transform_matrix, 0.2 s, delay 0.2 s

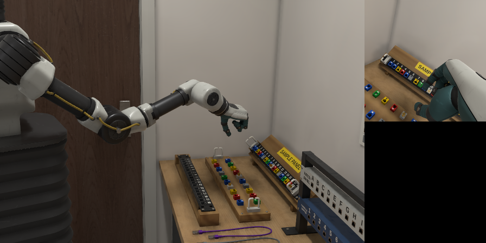R 720 -113 216, 26 27 -93, 97 -10 24, 15, tips 15 25 124, 15 68 125, 6 44 75, -10 40 66, -21 39 60. Base. Camera -138 -1315 677, 46 84 -28, 88 -47 1
matrix: 0.023 0.965 0.261 0.720 0.959 -0.095 0.265 -0.113 0.281 0.244 -0.928 0.216; gripper: 0.015; thumb: 0.015 0.025 0.124; index: 0.015 0.068 0.125; middle: 0.006 0.044 0.075; ring: -0.010 0.040 0.066; little: -0.021 0.039 0.060
base: 0.000 0.000 0.000

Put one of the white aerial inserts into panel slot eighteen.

matrix: 0.289 0.954 0.075 0.680 0.938 -0.298 0.176 -0.159 0.190 0.020 -0.982 0.172; thumb: 0.015 0.026 0.125; index: 0.016 0.068 0.125; ring: -0.010 0.040 0.067
